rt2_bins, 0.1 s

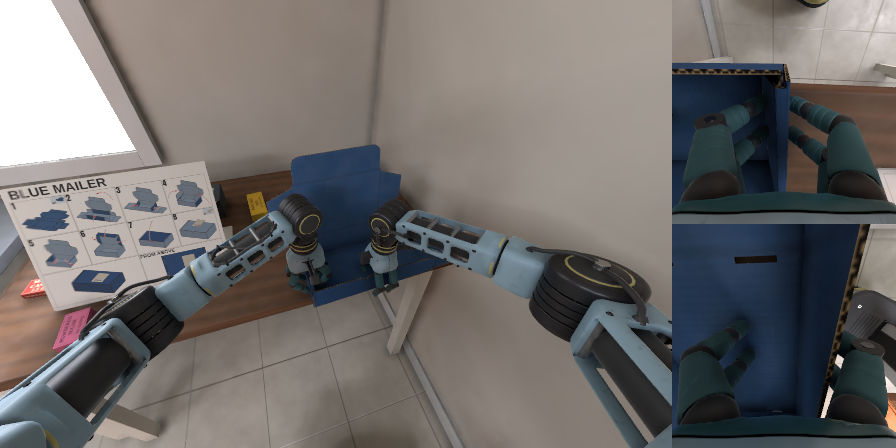R 545 -74 794, 4 2 -100, -92 -38 -4, 63, tips 18 -43 131, 19 36 131, -19 36 131, -19 -42 130. L 503 102 822, 0 0 -100, -40 92 0, 17, tips 19 9 128, 19 -24 130, -19 -24 130, -19 9 128. Base. Head 4 42. Camera 134 6 1360, 74 5 -67, 7 -100 0

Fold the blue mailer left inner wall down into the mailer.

0 128 128 128 128 128 128 143 128 130 128 128 125 128 128 125 128 128 131 128 128 128 126 128 128 128 252 128 127 127 128 129 127 128 129 127 128 127 127 128 128 128 128 128
